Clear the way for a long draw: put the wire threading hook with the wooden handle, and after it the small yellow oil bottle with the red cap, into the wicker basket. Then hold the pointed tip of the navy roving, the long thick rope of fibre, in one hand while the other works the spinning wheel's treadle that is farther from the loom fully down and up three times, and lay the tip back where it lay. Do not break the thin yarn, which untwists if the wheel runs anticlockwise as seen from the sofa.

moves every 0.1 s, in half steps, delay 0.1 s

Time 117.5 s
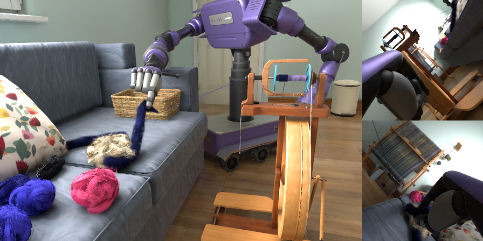C517 R461569534486580442507442419000t522565717i529600719m511579610r482576598l461573589e473503722 L633647568472565429543575551000t536423641i530416718m511423630r482430616l461432605e737533669

hold
hold
L498544493e476540495
L492586485e455572485
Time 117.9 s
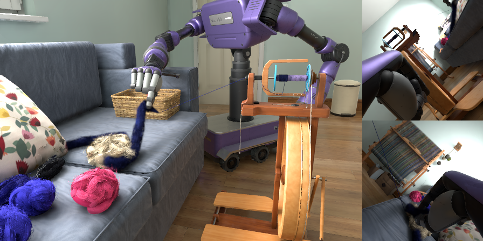C517 R461569534486580441507442419000t522565717i529600719m511579610r482576598l461573589e473503722 L633648568472565429543575551000t536423640i530416718m511423630r482430616l461432605e737533669

L479600479
L462586477
L440568477
L422556477e439568497
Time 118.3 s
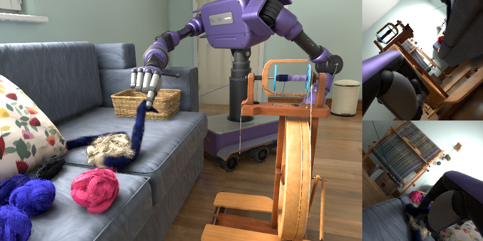C517 R461569534486580441507442419000t522565717i529600719m511579610r482576598l461573589e473504722 L627668563470562428542577549000t536423641i530416718m511423630r482430616l461432605e727549663

L409546476e436566503
L406542477e435562499
L411538478e436556492
L420536476e437552487
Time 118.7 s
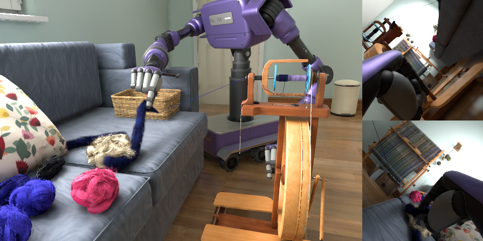C517 R461569534486580441507442419000t522565717i529600719m511579610r482576598l461573589e473504722 L608678558471563428542576550000t536423641i530416718m511423630r482430616l461432605e713563661

L433538471e439548481
L447542464
L465540461
L479536463
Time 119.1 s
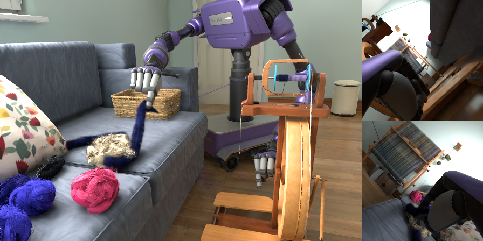C517 R461569534486580441507442419000t522565717i529600719m511579610r482576598l461573589e473504722 L594687551472563428542576550000t536423640i530416718m511423630r482430616l461432605e699574656

L491526471
L495516482
L498506493
hold
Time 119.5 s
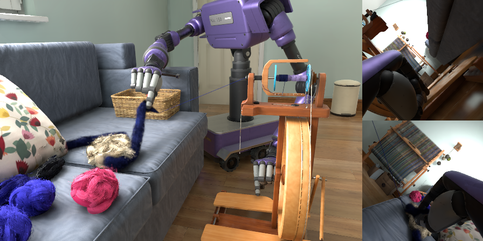C517 R461569534486580441507442419000t522565717i529600719m511579610r482576598l461573589e473504722 L592693546471564429542575551000t536423641i530416718m511423630r482430616l461432605e693578650

hold
hold
L500506500
L500516500
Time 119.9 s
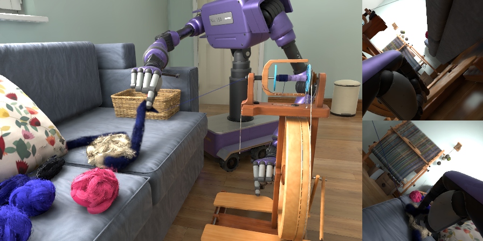C517 R461569534486580442507442419000t522565717i529600719m511579610r482576598l461573589e473503722 L592693546472565429543575551000t536423640i530416718m511423630r482430616l461432605e693577650

L500536500
L500552500
L502552501
L503548497i501506498
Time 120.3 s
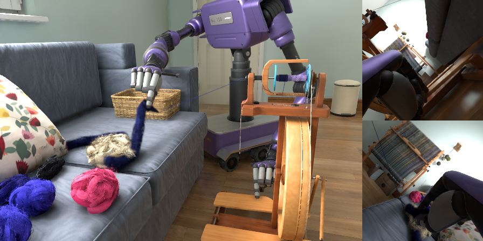C517 R461569534486580441507442419000t522565717i529600719m511579610r482576598l461573589e473504722 L591697546471562428541577549000t536423641i528405721m511423630r482430616l461432605e688580648

Li502515496
L498538487i503520494
L498542487i504523493e467516495
L498550490i504523493
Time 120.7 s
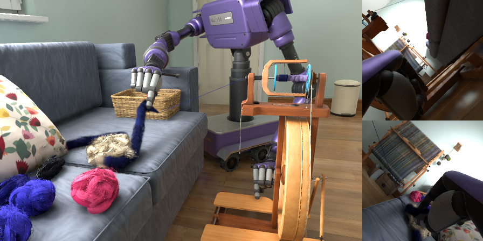C517 R461569534486580441507442419000t522565717i529600719m511579610r482576598l461573589e473504722 L592699547470561427541577548000t536423641i528402722m511423630r482430616l461432605e686581647

L499556492i504524492
L497556492i504526492
L497556492i505527491
Li505527491
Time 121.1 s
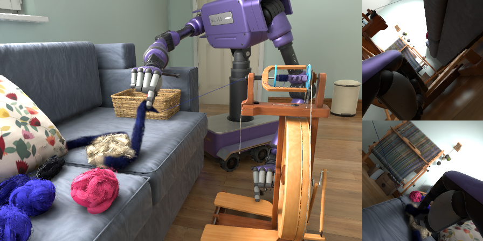C517 R461569534486580441507442419000t522565717i529600719m511579610r482576598l461573589e473504722 L592702546470561427540578548000t536423641i528405721m511423630r482430616l461432605e682583647

L497518495i505528490
L497484495i505529490
L497460497i504525491
L502448504i503524490e548476524
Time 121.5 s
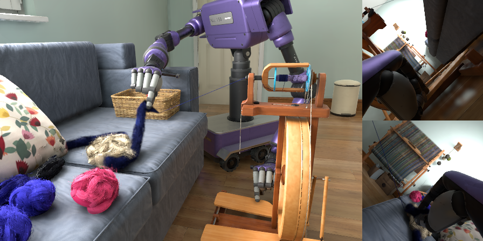C517 R461569534486580442507442419000t522565717i529600719m511579610r482576598l461573589e473503722 L591700545472563428542576550000t536423641i531415718m511423630r482430616l461432605e684582647

L505458507i502517493e533484520
L503472503i502511495
Li500498501
Li499495502
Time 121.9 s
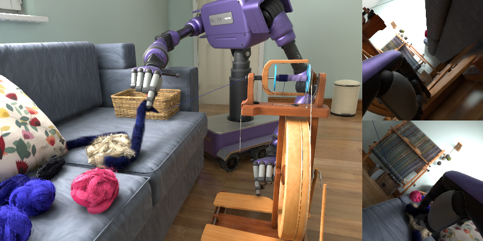C517 R461569534486580442507442419000t522565717i529600719m511579610r482576598l461573589e473503722 L592692546473566430543574552000t536425641i533429713m511423630r482430616l461432605e694577651

Lt501498499i499493503
L500500500i497489504
L500514500
L500532500i499496501
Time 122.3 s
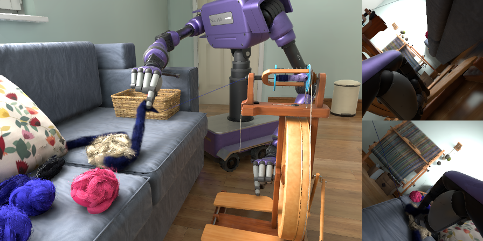C517 R461569534486580442507442419000t522565717i529600719m511579610r482576598l461573589e473503722 L591692546472565429543575551000t537423641i531419717m511423630r482430616l461432605e693577651

L502552501
L502560501
L500558500i500498501
L498548496
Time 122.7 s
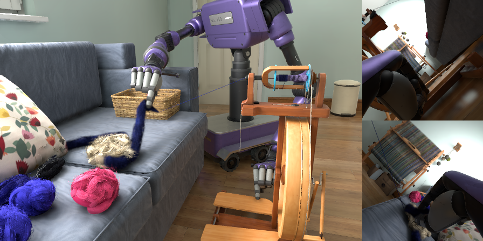C517 R461569534486580441507442419000t522565717i529600719m511579610r482576598l461573589e473503722 L592699546471562428541577549000t537423640i530413719m511423630r482430616l461432605e687581648

L497532492i501504499
L494514492i501506498
L495488493i501506498
L497466495i501506498e525488517
